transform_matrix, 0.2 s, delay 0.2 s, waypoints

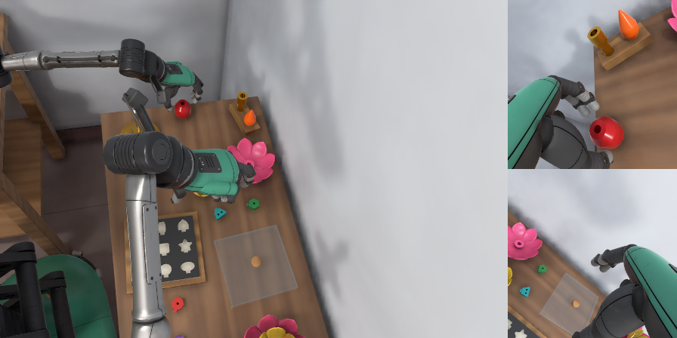R 534 -35 1098, 0 0 -100, 100 0 0, 96, tips 15 -12 123, 24 105 124, 6 106 125, -10 40 66, -21 39 60. L 592 325 857, 0 0 -100, -98 -19 0, 53, tips 15 -13 125, 24 -81 126, 6 -81 125, -10 -40 66, -22 -39 59. Base. Camera 412 -317 1741, 28 40 -87, 92 -37 13
right matrix: 0.000 1.000 -0.001 0.534 1.000 0.000 0.000 -0.035 0.000 -0.001 -1.000 1.098; gripper: 0.096; thumb: 0.015 -0.012 0.123; index: 0.024 0.105 0.124; middle: 0.006 0.106 0.125; ring: -0.010 0.040 0.066; little: -0.021 0.039 0.060
left matrix: 0.192 -0.981 -0.001 0.592 -0.981 -0.192 0.001 0.325 -0.001 0.001 -1.000 0.857; gripper: 0.053; thumb: 0.015 -0.013 0.125; index: 0.024 -0.081 0.126; middle: 0.006 -0.081 0.125; ring: -0.010 -0.040 0.066; little: -0.022 -0.039 0.059
base: 0.000 0.000 0.000

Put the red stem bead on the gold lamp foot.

right matrix: 0.000 1.000 -0.001 0.534 1.000 0.000 0.000 -0.036 0.000 -0.001 -1.000 1.098; little: -0.021 0.038 0.060
left matrix: 0.191 -0.982 0.000 0.592 -0.982 -0.191 0.002 0.324 -0.002 0.000 -1.000 0.840; gripper: 0.052; middle: 0.007 -0.080 0.125; little: -0.021 -0.039 0.059
base: 0.000 0.000 0.001
